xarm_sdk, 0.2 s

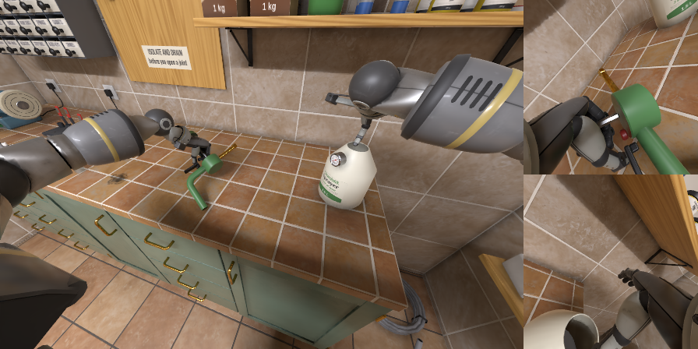R 733 -108 234, 29 -15 -95, 83 -44 33, 81, tips 13 -31 89, 18 110 90, 4 111 91, -10 111 87, -26 105 70. L 657 390 70, 0 0 -100, -91 42 0, 5, tips 12 -7 104, 12 -20 79, 4 -29 62, -8 -29 51, -15 -24 59. Camera 225 27 442, 73 24 -64, 32 -95 0
right.set_servo_cartesian([733.1, -108.1, 234.3, 161.0, 0.1, 61.9])
right.set_gripper_position(850)
right.move_thumb(13.0, -31.1, 89.3)
right.move_index(17.9, 110.1, 89.8)
right.move_middle(3.7, 110.7, 90.5)
right.move_ring(-10.4, 111.0, 87.5)
right.move_little(-25.7, 104.9, 70.2)
left.set_servo_cartesian([657.4, 389.6, 70.2, -179.9, 0.0, -114.8])
left.set_gripper_position(54)
left.move_thumb(12.4, -6.9, 104.5)
left.move_index(12.1, -20.1, 79.2)
left.move_middle(3.8, -29.2, 61.7)
left.move_ring(-8.1, -29.1, 51.2)
left.move_little(-14.9, -23.5, 59.3)

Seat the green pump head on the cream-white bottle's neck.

right.set_servo_cartesian([733.1, -108.2, 234.0, 161.0, 0.0, 62.0])
right.move_thumb(12.1, -30.6, 89.8)
right.move_index(17.8, 109.7, 90.0)
right.move_middle(3.8, 110.7, 90.5)
right.move_ring(-10.5, 110.6, 87.8)
right.move_little(-25.6, 105.9, 69.4)
left.set_servo_cartesian([657.3, 389.6, 94.2, -180.1, -0.1, -114.9])
left.set_gripper_position(56)
left.move_thumb(13.0, -6.6, 103.9)
left.move_index(11.9, -20.0, 79.2)
left.move_middle(3.8, -30.1, 61.0)
left.move_ring(-9.1, -32.1, 49.2)
left.move_little(-13.9, -24.5, 55.3)
